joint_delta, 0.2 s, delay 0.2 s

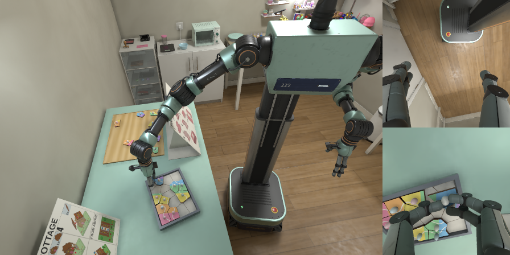R joints -3 55 61 60 -71 138, 346 -646 62, 0 0 -100, -96 -29 0, 5, tips 0 -14 130, 12 11 131, -12 6 129. L joints -47 7 135 6 -88 1, 174 243 84, -1 -3 -100, -100 7 0, 126, tips 0 75 145, 12 -74 147, -12 -74 147. Torso joints 869. Base. Camera 851 -339 930, -71 -13 -69, -12 99 -5

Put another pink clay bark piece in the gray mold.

R516486477486504486495t500503498i500495497m500500500 L500500500501500500500
